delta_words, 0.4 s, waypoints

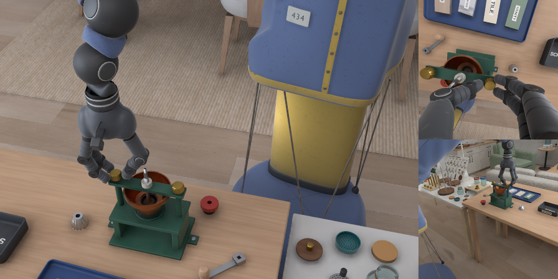R -196 739 728, 1 100 0, -99 1 14, 20, tips 0 -22 176, 15 21 177, -15 21 178. Camera 925, 0 67 74, 100 0 0

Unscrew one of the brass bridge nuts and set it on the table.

R left 1 near 2 cw 46 open 2t500499500i500500500m500501500
